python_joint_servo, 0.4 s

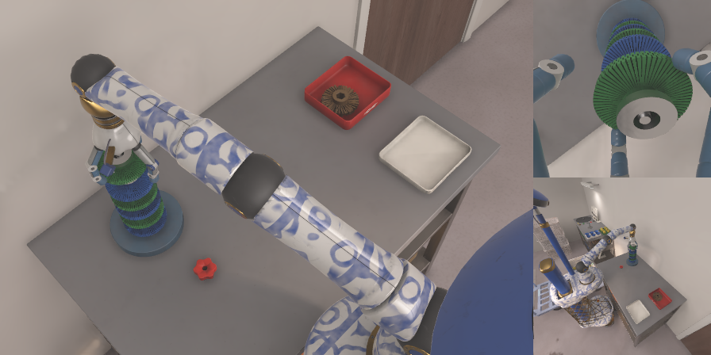R joints -16 59 -17 33 14 89 -8, 680 118 269, 0 0 -100, 97 25 0, 103, tips 0 -57 148, 54 27 147, -55 27 147. Torso joints 592. Base. Camera -2 368 1232, 41 -36 -84, -70 -71 -3
arm.servo_j([-0.271, 1.036, -0.288, 0.579, 0.245, 1.548, -0.133])
arm.gripper.move(0.103)
arm.move_thumb(0.000, -0.057, 0.148)
arm.move_index(0.054, 0.027, 0.147)
arm.move_middle(-0.055, 0.027, 0.147)
torso.move(0.592)
base.move(0.000, 0.000, 0.000)

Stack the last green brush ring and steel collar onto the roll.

arm.servo_j([-0.281, 1.029, -0.286, 0.661, 0.243, 1.474, -0.142])
arm.gripper.move(0.088)
arm.move_index(0.042, 0.024, 0.147)
arm.move_middle(-0.042, 0.024, 0.148)
